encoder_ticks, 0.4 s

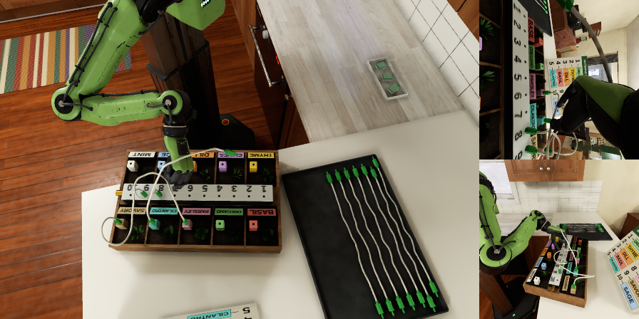R joints -19 59 140 -99 30, 351 -430 1117, -12 -65 -75, 98 -20 2, 16, tips 15 25 124, 15 69 125, 6 43 74, -10 40 67. Torso joints 875. Base. Camera 725 -534 1934, -30 31 -90, 75 66 -2
1833,2716,3639,924,2385,16,15,25,124,15,69,125,6,43,74,-10,40,67,875,0,0,2048

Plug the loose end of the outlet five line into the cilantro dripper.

1830,2720,3638,927,2391,16,16,25,124,15,69,125,6,43,74,-10,40,67,875,0,0,2048
